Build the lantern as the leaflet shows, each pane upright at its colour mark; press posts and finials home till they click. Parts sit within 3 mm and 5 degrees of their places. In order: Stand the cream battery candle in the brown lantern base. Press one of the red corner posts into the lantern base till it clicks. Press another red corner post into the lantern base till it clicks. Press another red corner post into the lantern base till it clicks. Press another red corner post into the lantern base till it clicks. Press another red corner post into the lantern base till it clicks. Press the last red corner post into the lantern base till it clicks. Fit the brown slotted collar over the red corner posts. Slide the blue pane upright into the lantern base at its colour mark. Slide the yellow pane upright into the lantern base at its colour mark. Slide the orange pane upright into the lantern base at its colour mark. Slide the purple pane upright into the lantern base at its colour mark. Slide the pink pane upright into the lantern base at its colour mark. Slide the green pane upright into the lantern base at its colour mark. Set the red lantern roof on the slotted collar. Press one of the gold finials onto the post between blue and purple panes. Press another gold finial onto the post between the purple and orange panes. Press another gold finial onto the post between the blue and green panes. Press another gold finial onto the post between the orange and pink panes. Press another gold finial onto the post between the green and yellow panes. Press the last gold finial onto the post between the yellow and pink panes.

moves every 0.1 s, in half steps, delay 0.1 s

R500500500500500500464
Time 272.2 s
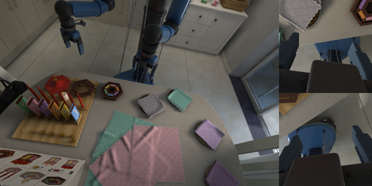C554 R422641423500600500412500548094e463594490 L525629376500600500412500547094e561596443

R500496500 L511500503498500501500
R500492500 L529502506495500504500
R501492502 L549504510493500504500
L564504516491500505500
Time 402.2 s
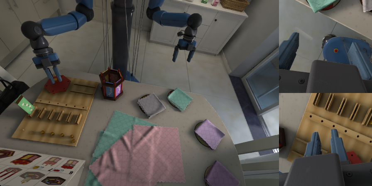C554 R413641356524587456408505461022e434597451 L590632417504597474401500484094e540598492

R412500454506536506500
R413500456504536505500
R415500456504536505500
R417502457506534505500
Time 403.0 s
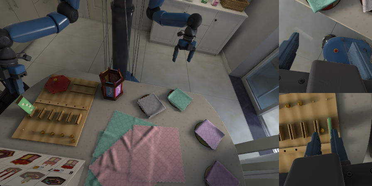C554 R379644338497591458400501508022e421590431 L590632417504597474401500484094e540598492

hold
R503500501
hold
R501502497
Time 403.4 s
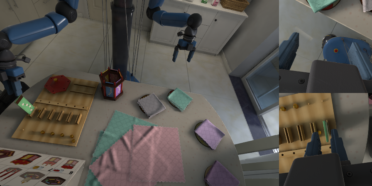C554 R378644338496591458401500510022e421590431 L590632417504597474401500484094e540598492

R499516492
R498528486
R499530484
R500526485
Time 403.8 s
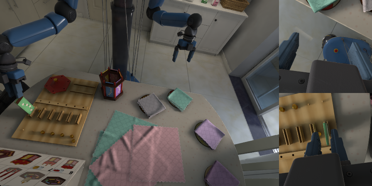C554 R378648336496591458401500510022e420589430 L590632417504597474401500484094e540598493

R500516494
hold
hold
R501498502500500500478
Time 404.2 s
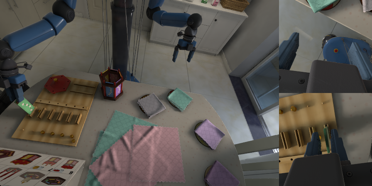C554 R378652334496591458401500510022e420588428 L590632417504597474401500484094e540598492

hold
hold
hold
hold
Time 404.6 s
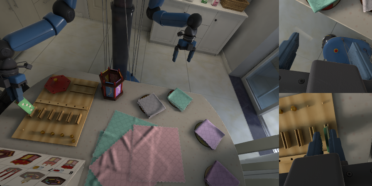C554 R378652334496591458401500510009e420588428 L590632417504597474401500484094e540598493

hold
hold
hold
R498478501
R500456500
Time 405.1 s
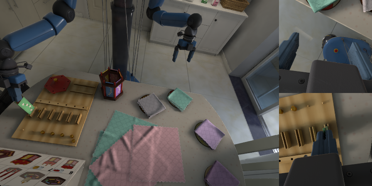C554 R378650334496591458400500510004e420588428 L590632417504597474401500484094e540598493

R503452501
R510458505501498502500
R532460515500494500500
R554460525500492500500
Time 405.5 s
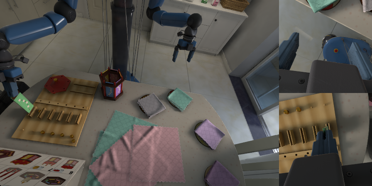C554 R380641335496591458400500509004e421589429 L590632417504597474401500484094e540598492

R573460533500488500500
R585462538500486500500
R590464541499486498500
R590464541501486497500
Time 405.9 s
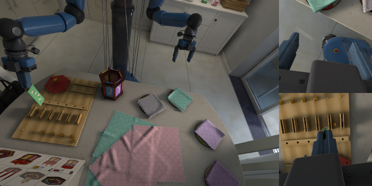C554 R396632343499591458400499500004e428594438 L590632417504597474401500484094e540598492

R589464541502486499500
R589466541500486500500
R590466541499486498500
R590464541499484498500
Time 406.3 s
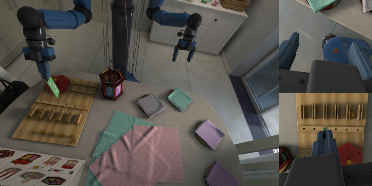C554 R419623353505591458401500488004e437597450 L590632417504597474401500484094e540598492

R590462541500484500500
R590464541502486499500
R590464541501486497500
R590464541499486498500
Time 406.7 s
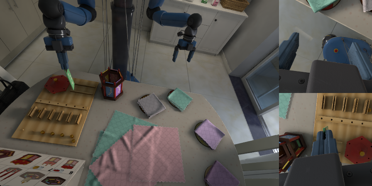C554 R436616362509591459402500479004e440598456 L590632417504597474401500484094e540598492

R590464541500486500500
R590464541500484500500
R590466541501484497500
R587468537501486497500
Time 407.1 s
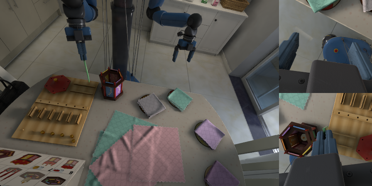C554 R458607372514591460406500467004e441599461 L590632417504597474401500484094e540598492

R571480532500490500500
R553494523500492500500
R531510511
R509518503
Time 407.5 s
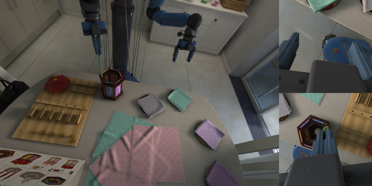C554 R470605378516591461408500462004e442599463 L590632417504597474401500484094e540598492

R501514502
hold
hold
hold
R502520499
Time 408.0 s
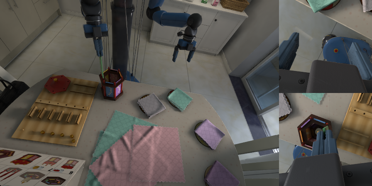C554 R470607378516591461408500461004e441599464 L590632417504597474401500484094e540598492

R500538500
R498538501
R498528501
R500524500
